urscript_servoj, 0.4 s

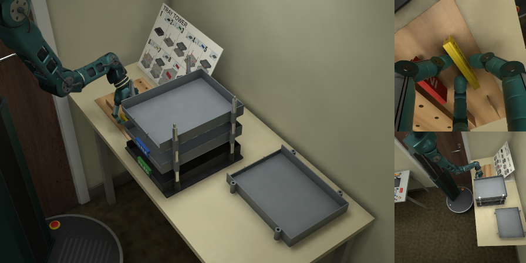R joints -66 14 64 -38 -80 -88, 283 299 42, -6 -4 -100, -94 34 4, 27, tips 0 -21 153, 19 11 153, -19 11 152. Torso joints 834. Base. Camera 695 -1142 1363, -7 73 -68, 100 10 0
servoj([-1.1477, 0.2408, 1.1159, -0.6718, -1.3950, -1.5337])
rq_move(208)
set_thumb([0.000, -0.021, 0.153])
set_index([0.019, 0.011, 0.153])
set_middle([-0.019, 0.011, 0.152])
set_torso([0.834])
set_base([0.000, 0.000, 0.0000])

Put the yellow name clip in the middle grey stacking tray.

rq_move(253)
set_thumb([0.000, -0.013, 0.153])
set_index([0.011, 0.006, 0.152])
set_middle([-0.013, 0.008, 0.152])
set_base([0.000, 0.000, 0.0001])
